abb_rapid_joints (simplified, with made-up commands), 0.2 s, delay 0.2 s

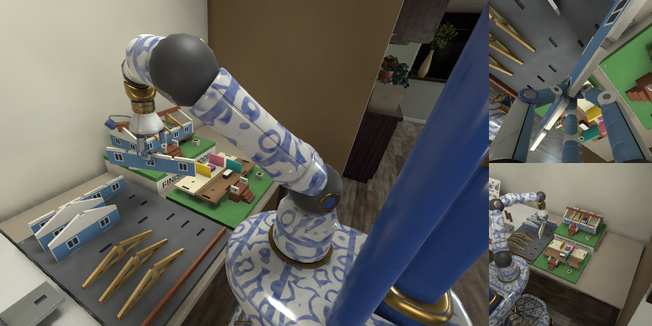R joints -46 47 -71 90 46 77 39, 551 17 202, 1 1 -100, 33 -94 -1, 2, tips 0 -12 146, 6 5 144, -6 5 145. Torso joints 537. Base. Camera 27 415 558, 38 -77 -51, -88 -48 7
MoveAbsJ [-45.8,46.7,-71.3,89.9,45.8,76.6,39.3], v10, fine, tool0;
g_MoveTo 2.2;
Set_thumb [0.0,-12.3,145.7];
Set_index [5.7,5.1,143.7];
Set_middle [-5.6,4.8,145.4];
Set_torso [537.1];
Set_base [0.0,0.0,0.0];

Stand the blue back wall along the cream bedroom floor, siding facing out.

MoveAbsJ [-40.4,48.8,-74.9,89.4,48.3,78.5,56.0], v150, fine, tool0;
g_MoveTo 24.8;
Set_thumb [0.0,13.4,128.9];
Set_index [-15.3,-13.9,123.7];
Set_middle [20.5,-17.0,119.4];
